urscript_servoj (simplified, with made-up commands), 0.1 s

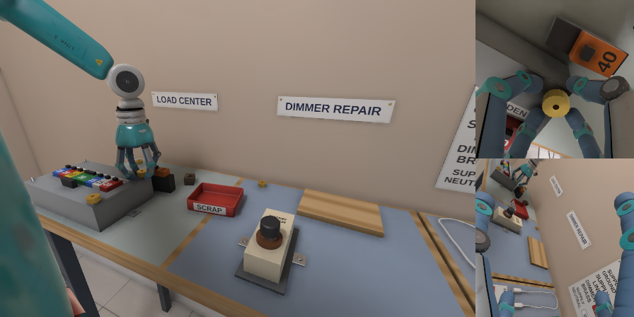R joints 19 54 -3 106 136 -70 25, 402 -236 1166, 3 100 -7, 100 -3 5, 126, tips 0 -73 123, 72 0 123, 0 72 123, -72 0 123. L joints 34 109 -71 109 -81 50 20, 271 578 926, -1 0 -100, 98 20 -1, 34, tips 0 24 123, 24 0 123, 0 -24 123, -24 0 123. Torso joints 520. Base. Head 48 22. Camera 138 69 1152, 62 69 -37, 74 -67 0
right: servoj([0.3340, 0.9428, -0.0466, 1.8585, 2.3762, -1.2206, 0.4399])
right: rq_move(0)
right: set_thumb([0.000, -0.073, 0.123])
right: set_index([0.072, 0.000, 0.123])
right: set_middle([0.000, 0.072, 0.123])
right: set_ring([-0.072, 0.000, 0.123])
left: servoj([0.5858, 1.9064, -1.2433, 1.9085, -1.4174, 0.8665, 0.3459])
left: rq_move(186)
left: set_thumb([0.000, 0.024, 0.123])
left: set_index([0.024, 0.000, 0.123])
left: set_middle([0.000, -0.024, 0.123])
left: set_ring([-0.024, 0.000, 0.123])
set_torso([0.520])
set_base([0.000, 0.000, 0.0000])
set_head([0.8391, 0.3822])

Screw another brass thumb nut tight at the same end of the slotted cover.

left: servoj([0.5733, 1.9083, -1.2288, 1.9101, -1.4160, 0.8649, 0.8614])
left: set_ring([-0.025, 0.000, 0.123])
set_base([0.000, 0.000, 0.0005])
